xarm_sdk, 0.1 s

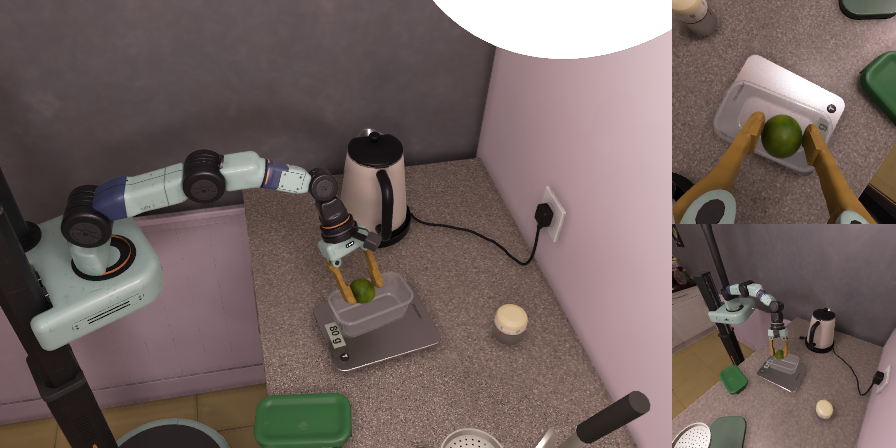R 446 -290 111, 10 -45 -89, -99 1 -12, 48. Camera -62 -942 1080, 41 59 -70, 82 -57 0
arm.set_servo_cartesian([446.2, -290.1, 111.0, -172.4, -26.7, -93.9])
arm.set_gripper_position(404)

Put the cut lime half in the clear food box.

arm.set_servo_cartesian([447.3, -292.0, 87.9, -172.3, -26.7, -93.9])
arm.set_gripper_position(383)
